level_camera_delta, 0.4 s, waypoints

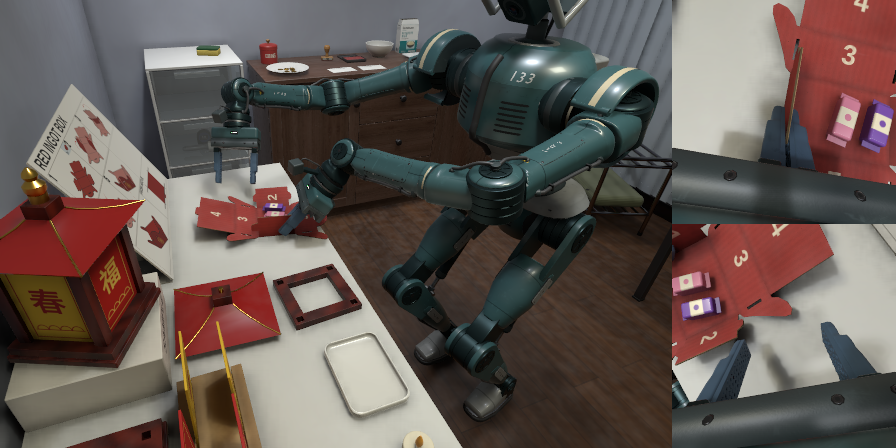R -235 483 922, -1 85 -53, -100 0 2, 72. L -100 517 760, -64 75 -13, -19 1 98, 1. Base. Camera 534, 1 55 83, 100 -2 0

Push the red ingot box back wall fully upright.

R504510504503477499500 L500504501500500500499 B500500500
